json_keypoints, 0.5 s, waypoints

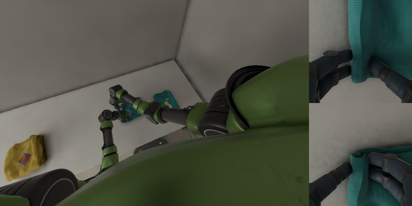R 553 99 23, 2 -19 -98, 8 -98 19, 19, tips 0 -18 145, 12 18 147, -12 18 147. L 416 89 23, 2 -14 -99, 12 -98 14, 20, tips 0 20 145, 12 -18 147, -12 -17 147. Base. Camera 90 -23 881, 39 -17 -90, -39 -92 0
{"right": {"points": [551.4, 122.6, 141.0, 551.6, 118.4, 19.5, 554.9, 80.4, 27.0], "thumb": [0.0, -18.3, 145.4], "index": [11.5, 17.7, 146.8], "middle": [-11.5, 17.6, 146.9]}, "left": {"points": [414.4, 105.3, 141.5, 418.8, 69.2, 25.4, 413.8, 108.4, 19.9], "thumb": [0.0, 19.5, 145.2], "index": [11.5, -17.6, 146.6], "middle": [-11.5, -17.4, 146.7]}, "base": [0.0, 0.0, 0.000]}

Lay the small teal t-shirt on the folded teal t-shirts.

{"right": {"points": [552.3, 114.7, 142.2, 553.2, 101.2, 22.6, 554.9, 81.7, 26.5], "thumb": [0.0, -9.6, 144.8], "index": [11.5, 7.0, 146.2], "middle": [-11.5, 6.9, 146.3]}, "left": {"points": [415.5, 96.5, 142.7, 418.7, 70.2, 25.2, 416.2, 89.8, 22.4], "thumb": [0.0, 12.0, 145.4], "index": [11.5, -9.5, 146.8], "middle": [-11.5, -8.3, 146.1]}, "base": [0.0, -0.1, 0.000]}
